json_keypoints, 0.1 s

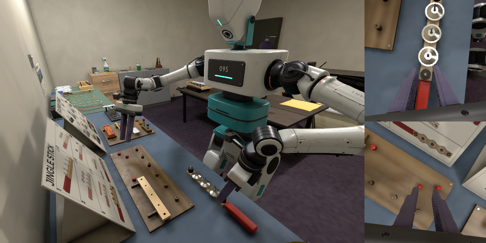R 541 -215 882, 29 13 -95, 40 -91 0, 28. L 362 245 820, 10 -35 -93, -96 -28 0, 32. Base. Camera 716 539 1283, -50 -76 -40, -83 56 -1
{"right": {"points": [505.8, -230.6, 995.4, 531.3, -192.6, 881.8, 550.8, -236.8, 881.7]}, "left": {"points": [349.1, 287.6, 932.0, 336.9, 238.0, 820.4, 386.6, 252.5, 820.5]}, "base": [0.0, 0.0, 0.000]}

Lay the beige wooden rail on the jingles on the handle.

{"right": {"points": [505.6, -230.6, 995.4, 531.1, -192.5, 881.8, 550.6, -236.8, 881.7]}, "left": {"points": [354.1, 284.7, 954.3, 341.7, 235.1, 842.7, 391.4, 249.4, 842.9]}}
